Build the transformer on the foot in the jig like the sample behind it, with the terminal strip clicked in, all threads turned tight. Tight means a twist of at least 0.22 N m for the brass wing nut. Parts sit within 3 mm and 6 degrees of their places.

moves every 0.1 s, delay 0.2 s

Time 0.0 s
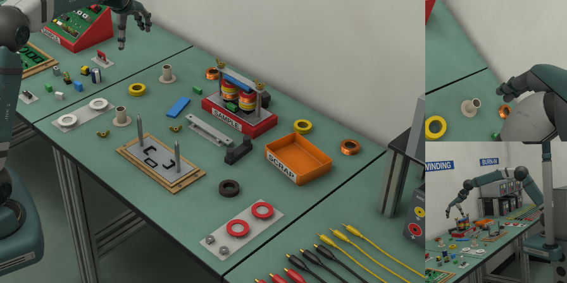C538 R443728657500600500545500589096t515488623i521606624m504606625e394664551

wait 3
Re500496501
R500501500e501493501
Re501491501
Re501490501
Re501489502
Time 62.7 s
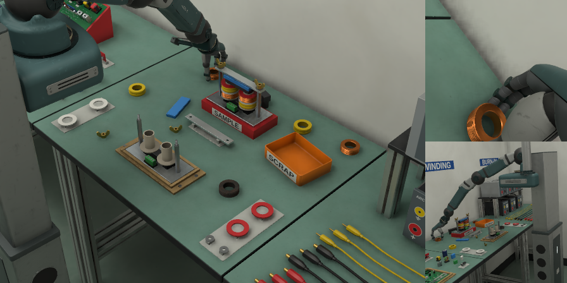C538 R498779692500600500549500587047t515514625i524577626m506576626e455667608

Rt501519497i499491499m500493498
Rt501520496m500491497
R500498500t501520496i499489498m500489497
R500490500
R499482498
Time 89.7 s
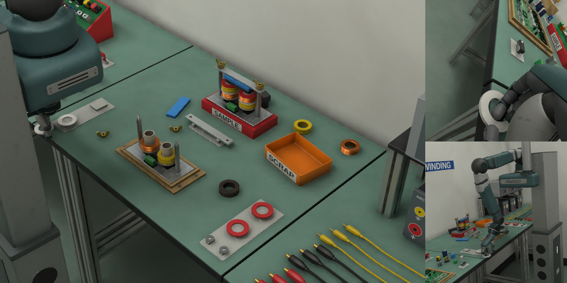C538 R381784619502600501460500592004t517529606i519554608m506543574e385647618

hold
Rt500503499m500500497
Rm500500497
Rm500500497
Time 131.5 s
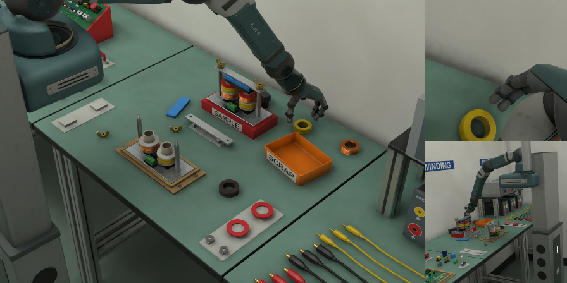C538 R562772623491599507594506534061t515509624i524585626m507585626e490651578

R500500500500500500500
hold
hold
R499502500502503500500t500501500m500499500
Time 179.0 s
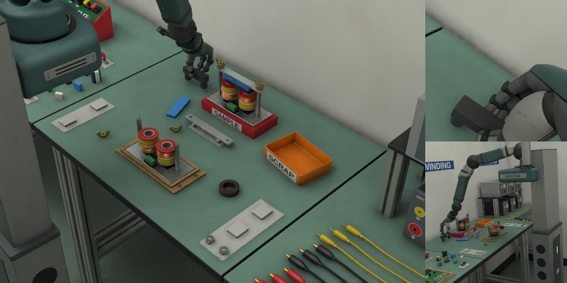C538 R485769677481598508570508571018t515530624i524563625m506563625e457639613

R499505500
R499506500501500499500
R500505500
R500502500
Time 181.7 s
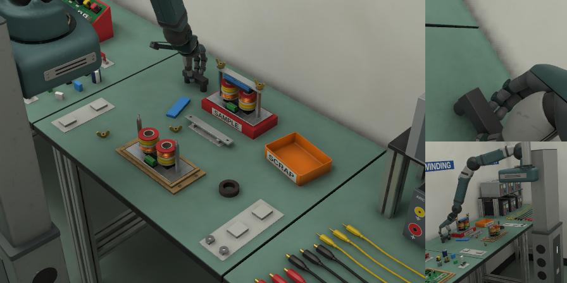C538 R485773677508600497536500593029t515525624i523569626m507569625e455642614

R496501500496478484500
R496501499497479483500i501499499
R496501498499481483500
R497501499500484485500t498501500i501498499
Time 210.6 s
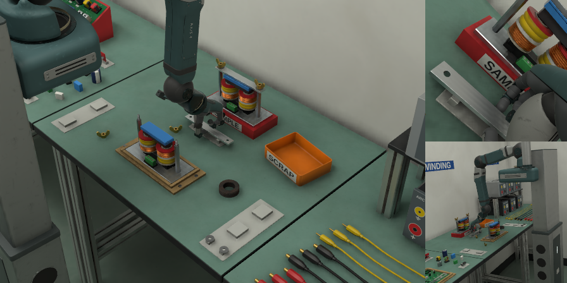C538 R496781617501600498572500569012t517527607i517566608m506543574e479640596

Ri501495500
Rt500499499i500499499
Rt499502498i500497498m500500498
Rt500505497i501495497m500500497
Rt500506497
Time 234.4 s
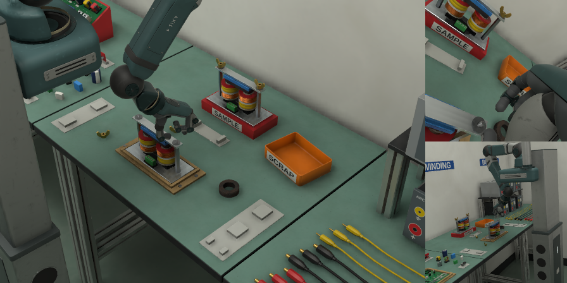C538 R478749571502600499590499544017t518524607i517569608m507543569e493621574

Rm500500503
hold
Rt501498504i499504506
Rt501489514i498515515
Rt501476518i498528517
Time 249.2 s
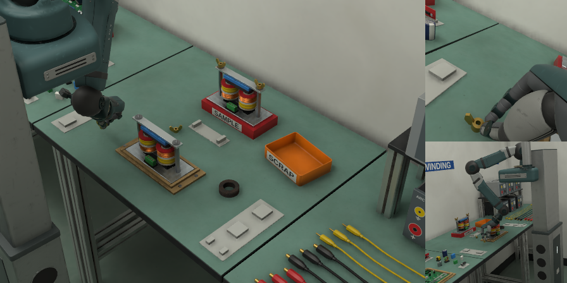C538 R425766613472592526563497577000t516540624i517554625m506543569e436643621

R516471485501508500500
R524472477501512500500
R529475472500515500500m500500497
R531480470500517500500
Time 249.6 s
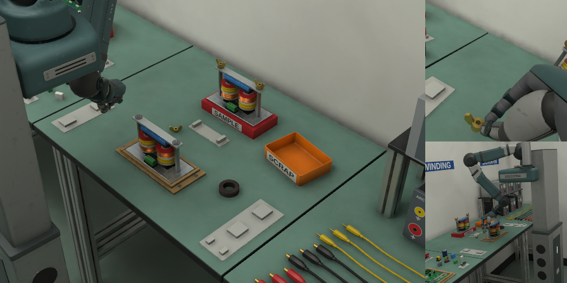C538 R430753608475592529570497572000t516541624i517554625m506544566e445634619

R531483471500518500500
R530486471500518500500m500501498
R529489472500518500500
R529490472500519500500
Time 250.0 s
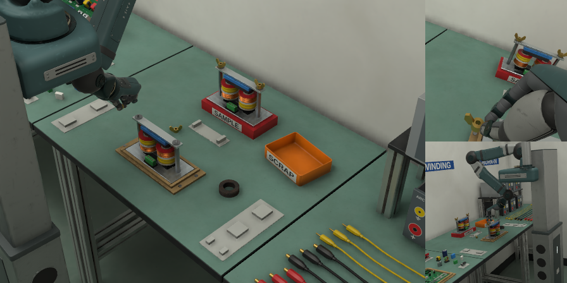C538 R445743595483592535587497549000t516541624i517554625m506544563e465631609

R529492472500518500500
R529495473500518499500
R529499473500518499500
R529503472500518500500
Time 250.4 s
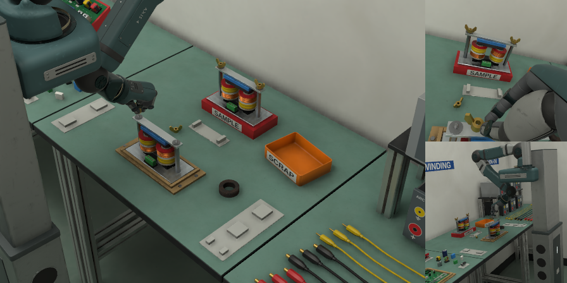C538 R457740586492592538596497527000t516541624i517554625m506545562e482630593

R529508472500518500500
R528511472500517500500
R524510477500513499500
R518508482499509499500
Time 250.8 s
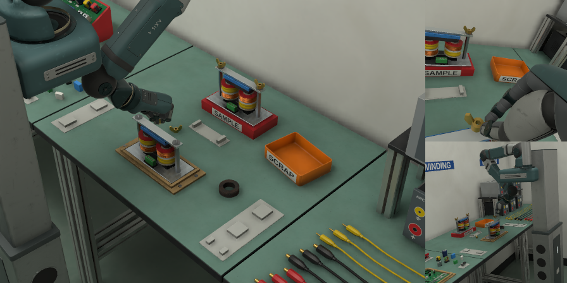C538 R469742574502592539600497500000t516541624i517554625m506545562e494630575

R510504490499505500500
R503501496
hold
hold
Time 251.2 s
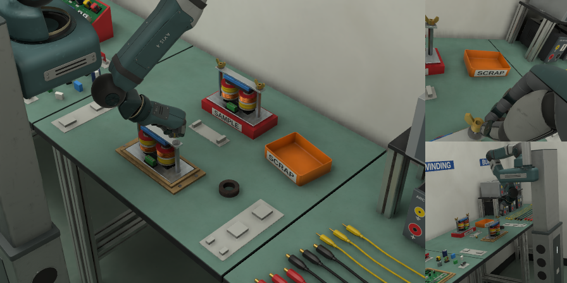C538 R476745569507592538599497489000t516541624i517554625m506545562e497630567

R500502500501501500500
R500503499502502499500
R500504499502502499500
R499505499
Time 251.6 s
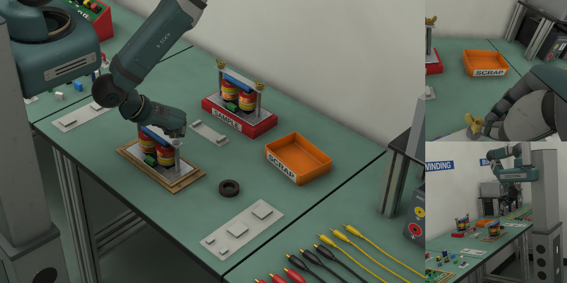C538 R476746568508592538599497488000t516541624i517554625m506545562e497632567

R499506500
R500506500
R500504500
hold
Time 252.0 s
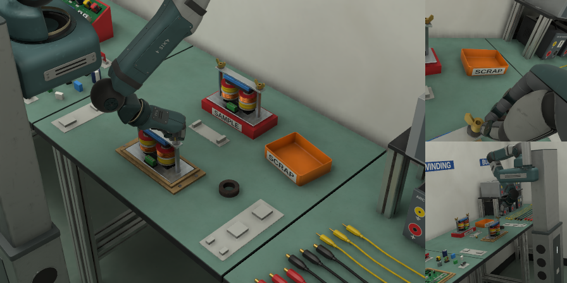C538 R476748568509591540599496486000t516541624i517554625m506545562e497635567

hold
Rt500508497i501491496
R499498500t500503499i500497499
R498495503496494500500t500499500i500501500
R496493507492488500500t500497500i500503500
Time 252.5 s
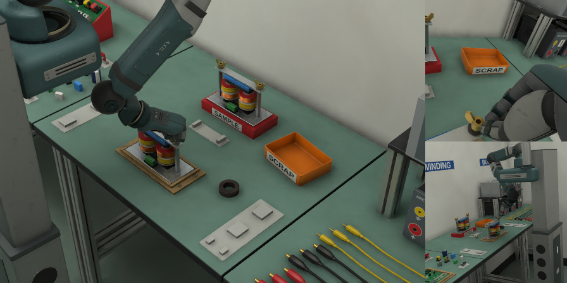C538 R476748568509591540599496486000t516541624i516555625m506545562e497635567

R492492507490486500500t500494500i500504499
R488493506490486500500t500482501i500515499m500499505
R488495504491486500500t500482500i499520499m500499504
R489498502491486500500t500485500i499514500m500499508
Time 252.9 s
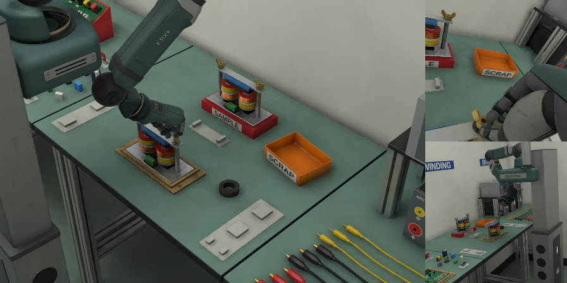C538 R473745570503596528600495506003t516534624i516561625m506544563e495629572

R489500501490486499500m500500506
R488501500491486499500m500500506
R490504501491486499500i500499500m500500504
R494506503491486500500
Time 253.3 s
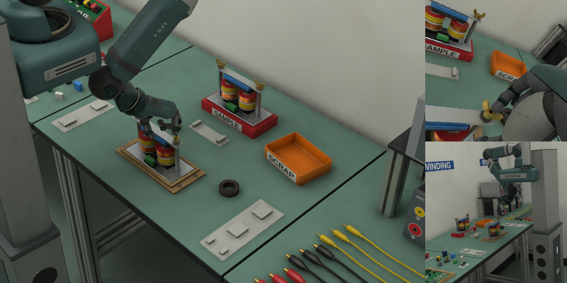C538 R468745570500599515596496527024t515520624i515575625m506543571e493627576

R500507505491487500500
R504506506492488499500
R506503508495491499500
R509501510498495500500
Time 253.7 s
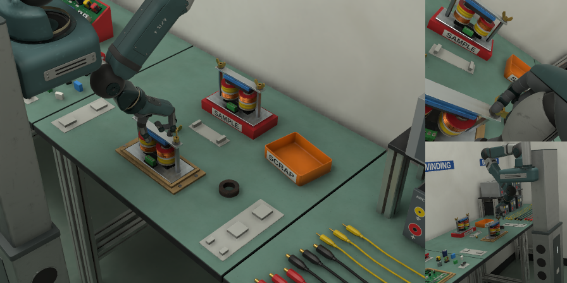C538 R467748571500600502589500546024t515519624i515575625m506543574e491626579

R514500505500501500500
R518500497500505500500
R515500486500508500500i499503501
R508500479500510500500
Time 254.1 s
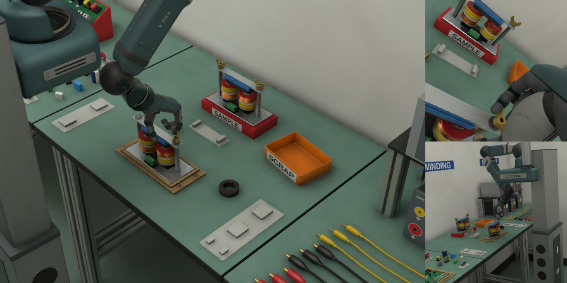C538 R472748573500600500589500546023t515519624i516572625m506543574e491621578

R496500479500508500500
R485500483500504500500i499500500
R479500494500499500500
R478500505500494500500i500497500
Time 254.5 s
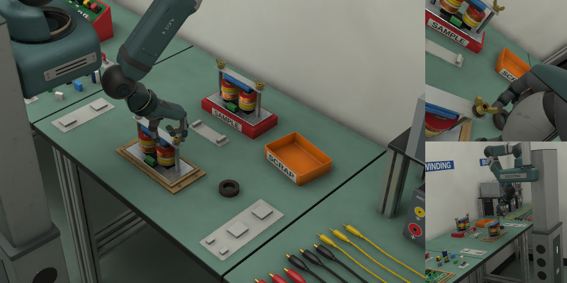C538 R472748565500600500593500537026t515519624i515578626m506543574e495624571

R485501515500490500500i500495500
R494501521500490501500i501494500
R506500521500493501500i502494500
R515500516
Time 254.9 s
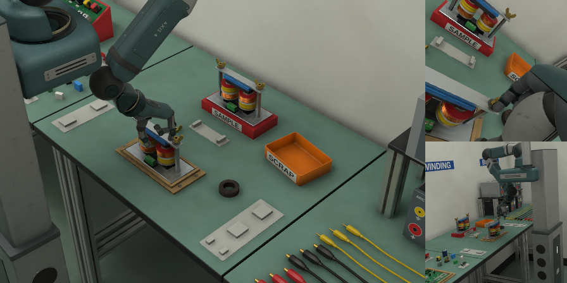C538 R466748570500600500588500547024t515519624i514574626m506543574e491627579

R520500504500503500500
R520500491500507500500i500503500
R513500482500509500500
R503500477500509500500i499504500
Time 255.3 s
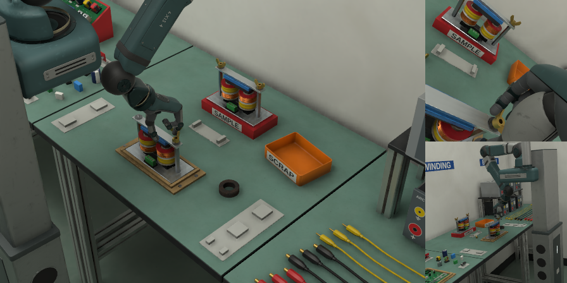C538 R473748572499600500589501545022t515519624i516570625m506543574e492621577

R491501479500507500500i499503500
R482501486500503500500
R478500498500497500500i499498499
R479500510500492500500
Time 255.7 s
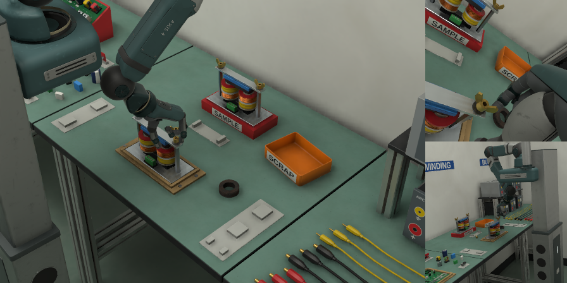C538 R471749565500600500593500537026t515519624i515578626m506543574e495625571

R488501518500489500500i500495499
R498500522500490500500i502494500
R509500519
R518501512500499500500
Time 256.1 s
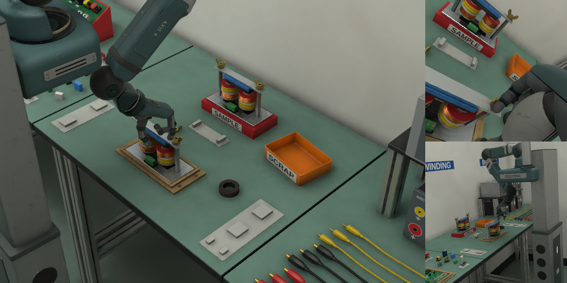C538 R466749571500600500588500548024t515519624i514573625m506543574e491626580

R521501499500504500500
R518500487500508501500i500504501
R508500480500510501500i499504501
R498500478500509500500i499504500
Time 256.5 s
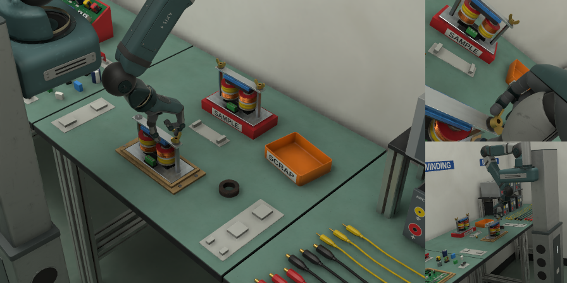C538 R473749572500600500590500544023t515519624i517571625m506543574e492622576

R487500482i498502500
R480500490500500500500
R478501503500495500500i499497500
R481501513500491500500i500495499
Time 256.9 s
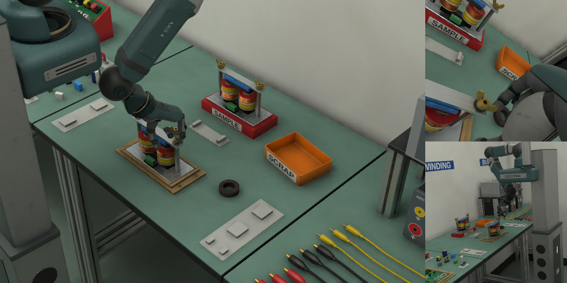C538 R470749565500600500593500538027t515519624i515579626m506543574e495626571

R491500520500490500500i501494499
R502500522500491500500i502494499
R513501516499496500500i502497500
R520501507500501501500
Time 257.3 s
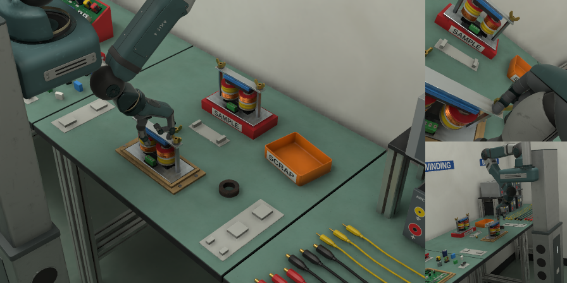C538 R466749572500600500587500549023t515519624i515572624m506543574e490626581

R520500494500506501500i500502501
R515500484500509500500i500504501
R505500480500509500500i499505501
R494501479500507500500
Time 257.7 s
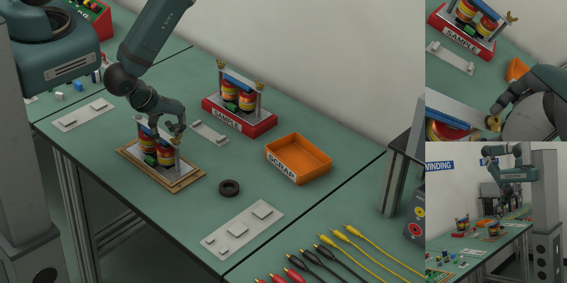C538 R474749571500600500590500543023t515519624i517572625m506543574e493622575

R486501485i498501500
R483501494500500500500
R485501501500497500500i499496500
R489501504499496500500
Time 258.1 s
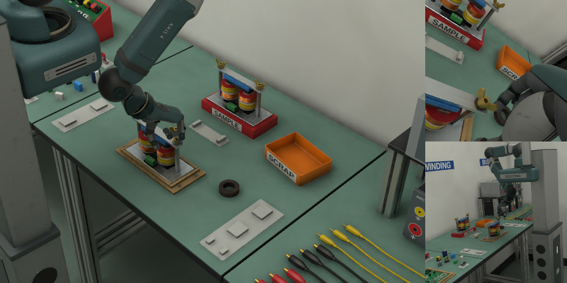C538 R470749565500600500593500538026t515519624i514579626m506543574e495626571

R494500503i501494499
Ri502493499
Ri502493499
Ri502494500
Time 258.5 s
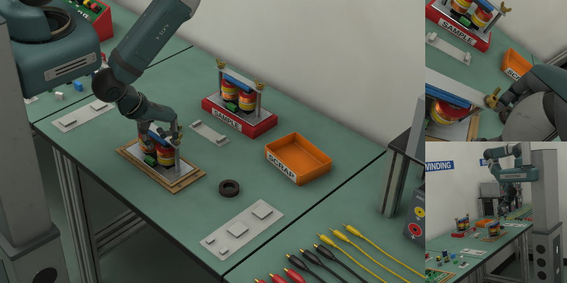C538 R468749566500600500591500541025t515519624i514576625m506543574e494628574

hold
R496500503500498500500
R493500507500495500500
R493500513500493500500
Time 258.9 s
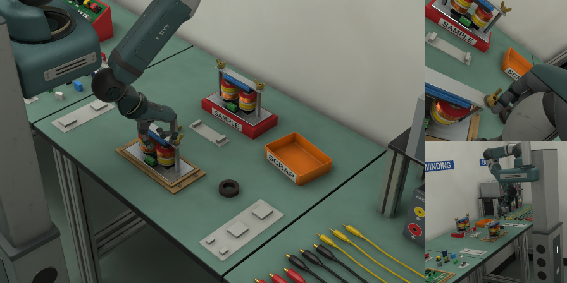C538 R468749566500600500591500541024t515519624i515573625m506543574e494628574

R499500518500492500500
R507500518500494500500
R516500512500499501500i501502500
R519500502500503501500i500504500
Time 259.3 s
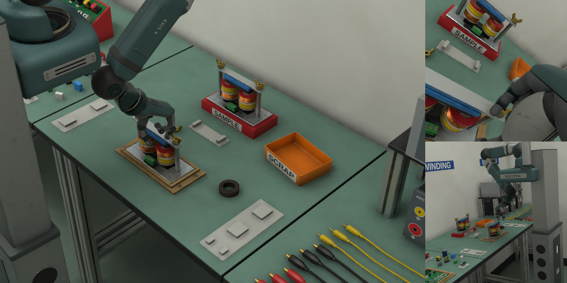C538 R467749572500600500587500550021t515519624i516568625m506543574e490626581

R518500491500507500500i500506500
R511500483500509500500i499507500
R502500479500509500500i499507500
R493501480500506500500i498505500
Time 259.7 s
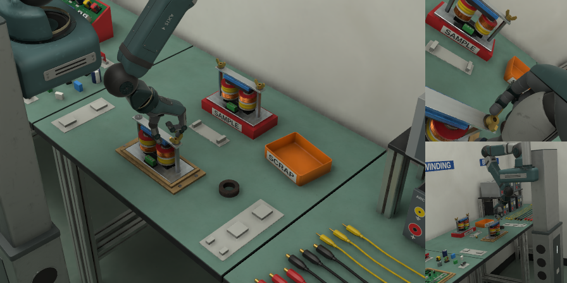C538 R474749570500600500591500542023t515520624i517573625m506543574e493622575

R484501486
R480500496500498500500i498498500
R480500507500493500500i499495500
R486501513500491500500i500493500
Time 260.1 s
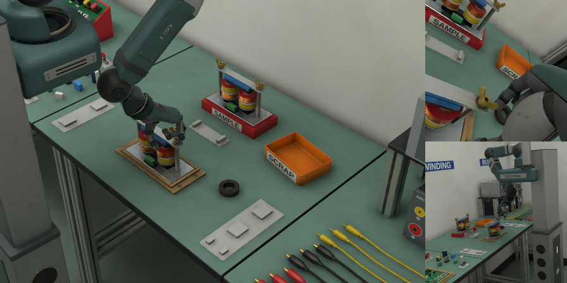C538 R469749565500600500592500538027t515519624i514581625m506543574e495627572

R495501515500492500500i502492501
R501501515500494501500
R506500512
R508501508
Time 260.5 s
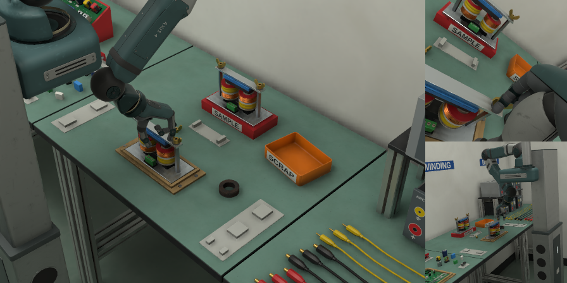C538 R467750570500600500588500547024t515519624i514573626m506543574e491627579

R508501504500500500500
R507501502i501504500
R506501501500501500500i500506500
R506501500495495500500i500507500
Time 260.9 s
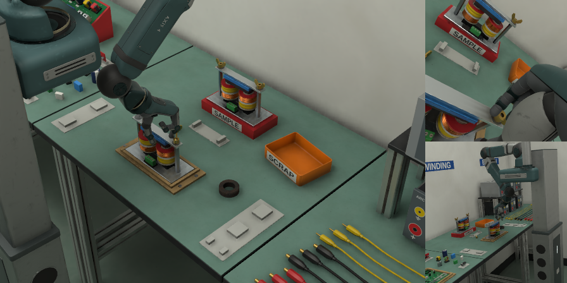C538 R469750572500600500588500548022t515519624i516569625m506543574e491625580

R506500500486481498500i499509500
R505500499480470497500i499510500
R505499498479466495500i499511501
R505499498480464493500i499509501
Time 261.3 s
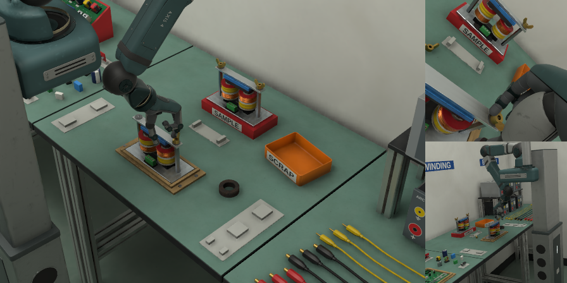C538 R471750572505599484574507567023t515520624i516572625m506543574e490619580

R505499498481463490500i498507501
R505500498482462486500
R504501498482460480500i497506500
R502501497486467481500i499501500
